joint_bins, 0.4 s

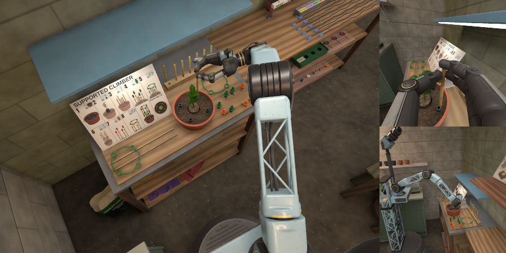R joints 21 62 -15 72 -99 -101 131, 841 -144 1138, 24 95 -20, 97 -24 3, 4, tips 0 -13 175, 30 0 174, 0 14 179, -30 96 176. Torso joints 638. Base. Camera 209 182 2051, 40 -16 -90, -44 -90 -3

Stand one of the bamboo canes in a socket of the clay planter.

127 130 128 125 125 125 128 0 128 128 128 128 128 128 128 128 128 128 128 128 128 128 128 128
